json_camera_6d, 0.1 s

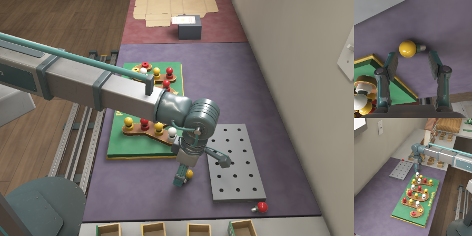R 13 154 820, -20 67 72, -30 65 -69, 54. Base. Camera 1457, 0 -73 -69
{"arm": {"position": [0.013, 0.154, 0.820], "rotation": [0.932, 0.354, -0.074, -0.304, 0.655, -0.692], "gripper": 0.054}, "base": [0.000, 0.000, 0.000]}

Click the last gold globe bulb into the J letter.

{"arm": {"position": [0.014, 0.139, 0.807], "rotation": [0.954, 0.299, -0.014, -0.214, 0.651, -0.728], "gripper": 0.054}, "base": [0.000, 0.000, 0.000]}
